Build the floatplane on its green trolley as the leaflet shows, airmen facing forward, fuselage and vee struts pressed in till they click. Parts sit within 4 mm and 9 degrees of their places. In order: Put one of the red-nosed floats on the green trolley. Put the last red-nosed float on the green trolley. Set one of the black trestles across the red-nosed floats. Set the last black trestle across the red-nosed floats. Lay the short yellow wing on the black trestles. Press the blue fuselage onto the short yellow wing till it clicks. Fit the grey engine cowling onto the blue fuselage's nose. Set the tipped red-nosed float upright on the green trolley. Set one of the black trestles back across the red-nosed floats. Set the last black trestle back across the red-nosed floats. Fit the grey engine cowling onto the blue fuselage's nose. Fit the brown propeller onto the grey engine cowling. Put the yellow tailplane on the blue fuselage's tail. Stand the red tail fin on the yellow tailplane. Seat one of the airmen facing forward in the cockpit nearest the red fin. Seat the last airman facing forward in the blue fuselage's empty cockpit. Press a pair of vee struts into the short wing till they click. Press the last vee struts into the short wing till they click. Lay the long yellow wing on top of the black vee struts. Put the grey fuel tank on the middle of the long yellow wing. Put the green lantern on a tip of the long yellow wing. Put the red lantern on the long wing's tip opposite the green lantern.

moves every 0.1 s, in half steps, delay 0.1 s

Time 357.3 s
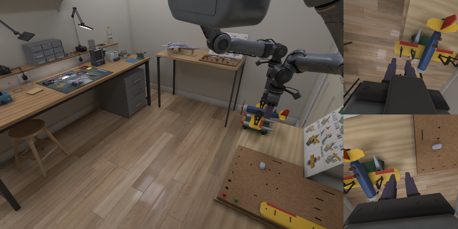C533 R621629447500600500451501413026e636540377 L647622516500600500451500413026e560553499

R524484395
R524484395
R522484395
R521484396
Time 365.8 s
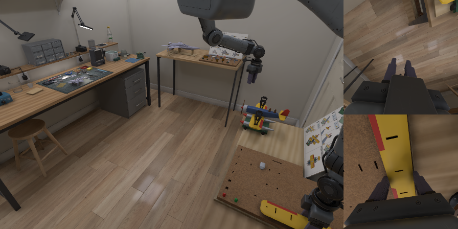C533 R618666338500600500450500414065e611522350 L644638569500600500411500455026e563557552

R506422555500516500500
R508432573502520501500
R509444588502524501500
R510456595499526502500
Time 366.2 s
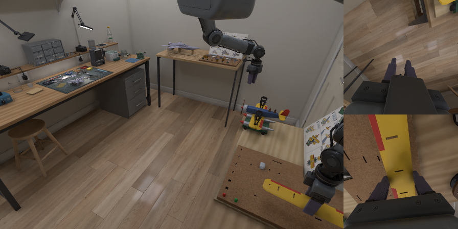C533 R620648351500600500438500421065e613502343 L644638569500600500410500455026e563557552

R510466599499528502500
R511472602502528501500
R511476602502530501500
R510478604500530500500
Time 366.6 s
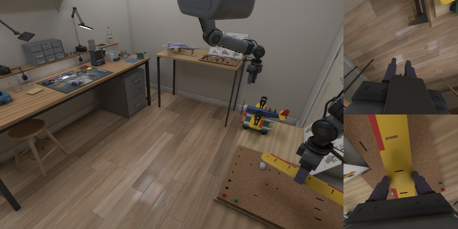C533 R622641371500600500424500435065e614501343 L644638569500600500410500455026e563557552

R510480604500528500500
R510482604500528500500
R510484604500530500500
R512486605500530500500e527548536
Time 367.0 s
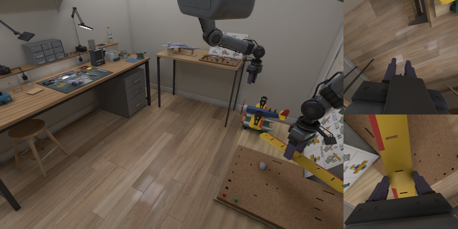C533 R624636394500600500412500453065e617507347 L644638569500600500410500455026e563557552

R512488605500530500500e529552544
R512488605500530500500e528556550
R510490604499530502500
R512492605500530500500
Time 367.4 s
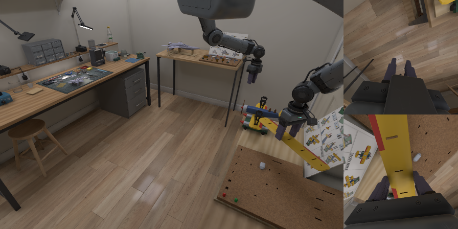C533 R627633417500600500403500475065e623518356 L644638569500600500410500455026e563556552

R510494604500530500500
R509494606500530500500
R511496606500530500500
R512498605500530500500
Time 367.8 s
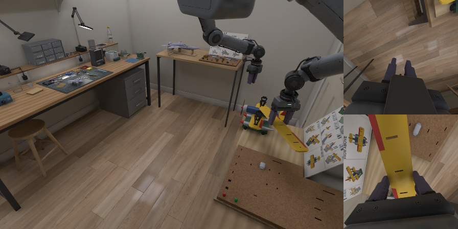C533 R629632441500600500400500498065e629532371 L644638569500600500410500455026e563556552

R512498605500530500500
R511498606500530500500e517536603
R509500606500530500500
R510502604500530500500
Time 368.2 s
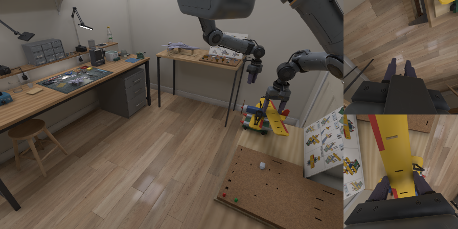C533 R632631467500600500403500524065e633543398 L644638569500600500410500455026e563556552

R511504602500528500500
R511504598500528500500
R508508578500522500500
R504512554500514500500
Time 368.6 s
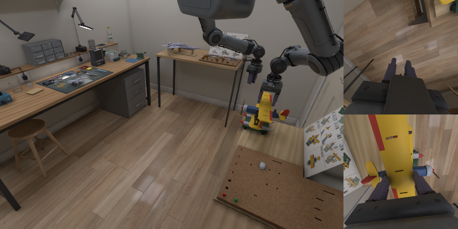C533 R635632487500600500409500542065e633546415 L644638569500600500410500455026e563556552

R503514529500508500500
R504512511500504500500
R502508501
hold
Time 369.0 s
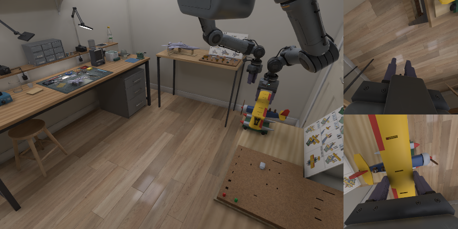C533 R635635495499600500413500549065e632547423 L644638569500600500410500455026e563556552

hold
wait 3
R500504500501500498500
R500508500
R498510499
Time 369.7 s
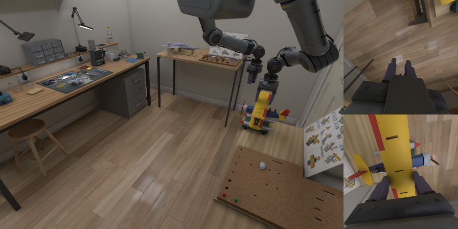C533 R635636495500600500413500549065e631548423 L645638569500600500410500455026e563556552

R500508500
R500510500
R500512500
hold
